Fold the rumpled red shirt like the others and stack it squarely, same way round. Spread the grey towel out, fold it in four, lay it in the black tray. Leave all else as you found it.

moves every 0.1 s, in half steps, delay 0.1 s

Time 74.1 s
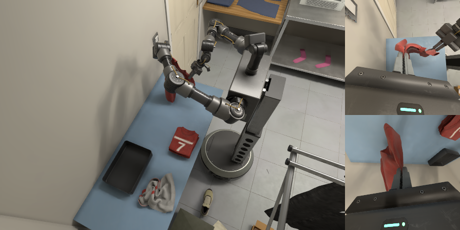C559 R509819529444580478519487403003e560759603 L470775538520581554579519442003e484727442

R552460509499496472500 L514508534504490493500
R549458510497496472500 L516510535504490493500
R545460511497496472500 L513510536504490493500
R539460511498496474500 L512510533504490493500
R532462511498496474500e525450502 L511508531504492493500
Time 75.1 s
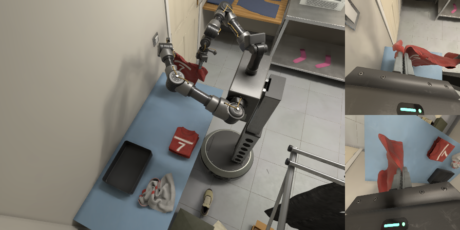C559 R529800535484595475516477404003e573731605 L477780554521575563588513455003e485736451

R517470512500498481500e511466491 L509506524502496494500
R518470510500498481500e513458487 L508506521501496496500
R516470509499498483500e512464489 L508506520501496496500
R514472509499498485500e508472490 L509506518503496497500
R511474510499498485500e506474489 L509506518503496497500
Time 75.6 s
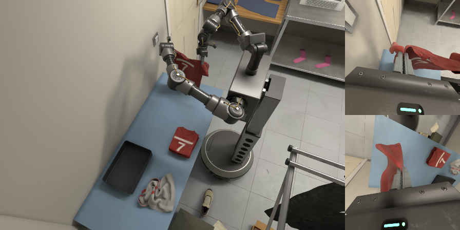C559 R533792539500597474514475404003e576723603 L479782560522573565590510458003e486738456

R510476509501498485500e504472487 L507504517503496497500
R508478507500498487500e504472487 L505504516501496496500
R506482506499498489500e504474487 L506504515501496496500
R506482506499500491500e504476487 L505502510
R505484504499500491500e504478487 L505502510501498498500
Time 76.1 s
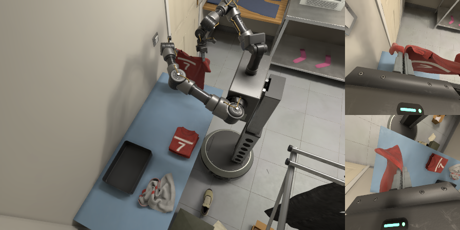C559 R536786541512596474513472405003e577716600 L481783564522571567592508461003e487740459

R503486503500500494500e502480488 L504502508501498498500
Re501488492 L503502505
hold
hold
hold
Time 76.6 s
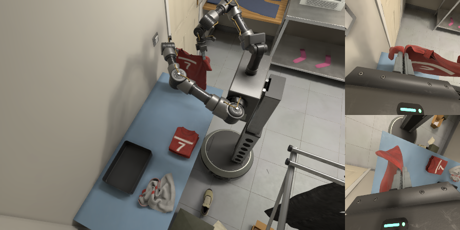C559 R536784542516595474512472405003e578712597 L482784566522571567592507462003e488741460

hold
hold
hold
hold
hold
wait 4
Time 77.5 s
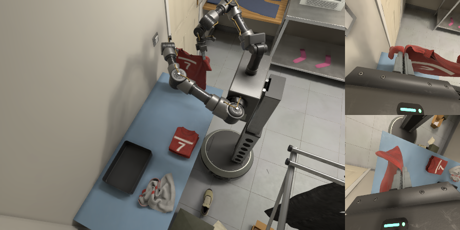C559 R536784542516595474512472405003e578712597 L481784566522571567592507462003e488741460

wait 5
R504500506501500498500 L504502506
R508502513 L506502513503500499500
R511504516503500499500 L509504518
R511506518503500497500 L508504520
R513506519505498497500e507492498 L510506522
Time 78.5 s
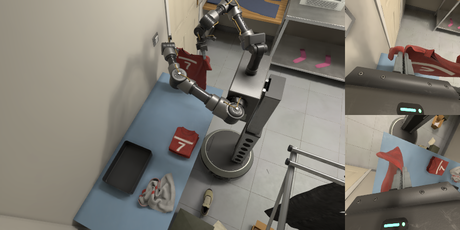C559 R538784544517595475511473404003e579712598 L482784568522570568592507462003e489742462

R513506519505498497500e511486497 L508508521
R513508517505500497500e512486496 L508508520502500501500
R513510517505500497500e509488497 L508510520
R511510516505500497500e505494497 L508510520504498499500
R510512516505498497500e501498498 L508512520
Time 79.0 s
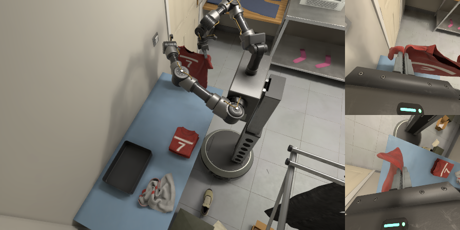C559 R541786549519596479512477403003e581710598 L485786573522570568592508462003e492743467

R510514516506498496500 L507514517
R510514514508500496500 L506516515503500499500
R509516511508500496500 L504516512
R508520509508498496500 L505518510503500499500
R505520504508498496500 L504520508503500499500
